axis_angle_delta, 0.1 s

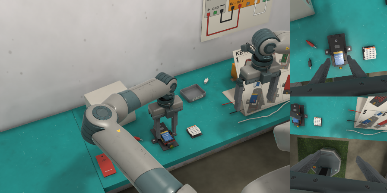R 496 -168 235, 0 0 -100, 0 -100 0, 128. L 633 130 59, 0 1 -100, 7 -100 -1, 61. Camera -277 481 1097, 73 -22 -65, -33 -94 -6

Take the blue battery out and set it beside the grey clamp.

right position: 0.0 0.0 0.0; rotation: -0.13 -0.97 -0.21 0.1
left position: 0.0 -0.2 -0.2; rotation: -0.81 -0.59 -0.02 0.3
